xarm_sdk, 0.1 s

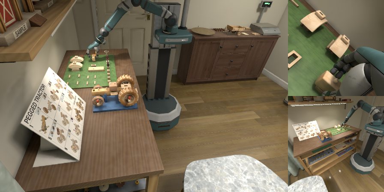R 76 -681 895, 0 0 -100, 0 -100 0, 38, tips 15 20 124, 24 73 125, 7 74 125. Base. Camera 1588 -551 1560, -78 18 -59, 19 98 4
arm.set_servo_cartesian([75.7, -680.9, 895.2, -179.9, 0.0, 0.0])
arm.set_gripper_position(336)
arm.move_thumb(15.2, 20.4, 124.1)
arm.move_index(23.7, 73.1, 125.5)
arm.move_middle(6.6, 73.5, 125.2)
base.move(0.0, 0.0, 0.0)

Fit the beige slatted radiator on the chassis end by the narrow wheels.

arm.set_servo_cartesian([75.8, -680.9, 895.6, -179.9, 0.0, 0.0])
arm.set_gripper_position(264)
arm.move_thumb(15.2, 24.4, 124.2)
arm.move_index(23.7, 68.1, 125.5)
arm.move_middle(6.6, 68.5, 125.2)
